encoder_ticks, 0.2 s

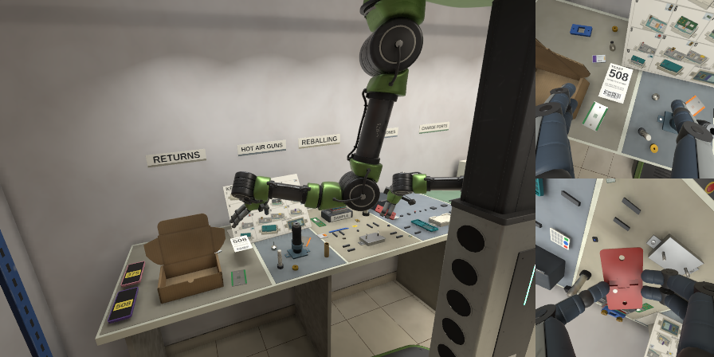R joints -46 -17 101 -58 -77 -69, 400 -75 902, 41 3 -91, -63 73 -26, 38, tips 0 -27 129, 12 28 131, -12 27 131. L joints 70 4 97 54 -110 38, 368 571 1003, 57 17 -80, 29 -96 1, 126, tips 0 75 145, 12 -74 147, -12 -74 147. Torso joints 788. Base. Camera -504 688 1411, 94 -21 -28, -24 -97 -7
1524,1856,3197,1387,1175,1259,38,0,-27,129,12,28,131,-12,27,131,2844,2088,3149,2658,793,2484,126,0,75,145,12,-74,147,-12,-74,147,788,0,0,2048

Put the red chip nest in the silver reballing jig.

1503,1867,3193,1412,1219,1143,23,0,-22,127,12,25,130,-12,23,130,2844,2088,3148,2658,793,2484,126,0,75,145,12,-74,147,-12,-74,147,789,0,0,2048
